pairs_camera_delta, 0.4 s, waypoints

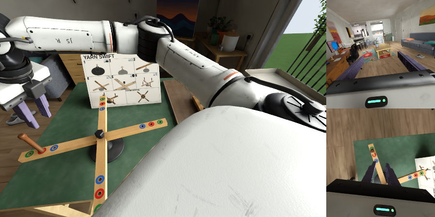R -389 32 405, -33 65 69, 16 -68 72, 36. L -321 565 -371, -98 -7 17, 17 -68 71, 128. Base. Head -55 44. Camera 537, 0 -72 -69

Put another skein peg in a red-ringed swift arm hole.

R: position x=+136 y=-33 z=+50 rotation rx=-1.0 ry=+14.3 rz=+12.1 | L: position x=+0 y=+0 z=+0 | base forward=+0 left=+0 turn_left=+0.0 | head pan=+0.1 tilt=+0.0
